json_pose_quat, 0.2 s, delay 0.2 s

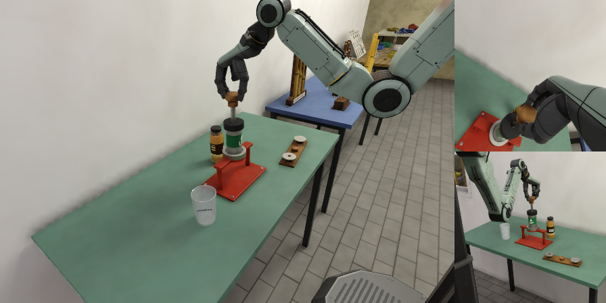R 625 229 1149, 0 0 -100, 100 5 0, 37, tips 19 27 148, 31 83 150, 8 83 150, -13 51 67. Camera 94 780 1401, 61 -60 -52, -71 -70 -3
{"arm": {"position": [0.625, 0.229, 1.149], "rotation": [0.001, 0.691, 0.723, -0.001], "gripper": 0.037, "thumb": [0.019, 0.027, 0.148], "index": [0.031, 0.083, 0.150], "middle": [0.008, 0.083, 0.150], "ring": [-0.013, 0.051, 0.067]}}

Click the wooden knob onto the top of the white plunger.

{"arm": {"position": [0.624, 0.229, 1.142], "rotation": [0.002, 0.691, 0.723, -0.001], "gripper": 0.023, "thumb": [0.023, 0.065, 0.136], "index": [0.028, 0.063, 0.144], "middle": [0.008, 0.064, 0.143]}}
